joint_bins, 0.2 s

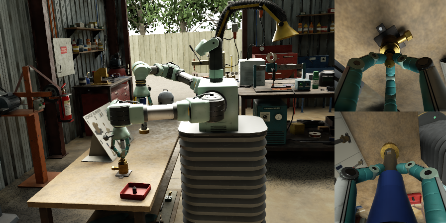R joints 110 45 -92 112 -112 118 74, 441 -213 264, 0 0 -100, -69 73 1, 24, tips 0 -19 144, 18 10 144, -17 10 144. L joints 91 19 -97 94 -120 100 41, 500 46 102, -1 0 -100, 100 -5 -1, 11, tips 0 13 146, 12 -9 145, -11 -6 146. Torso joints 406. Base. Camera 22 1475 653, 16 -96 -22, -99 -15 -5

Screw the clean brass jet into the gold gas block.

128 128 128 128 128 128 128 17 128 128 128 128 128 128 128 128 128 133 127 120 128 136 120 47 0 128 128 128 129 129 128 129 128 127 129 128 128 128
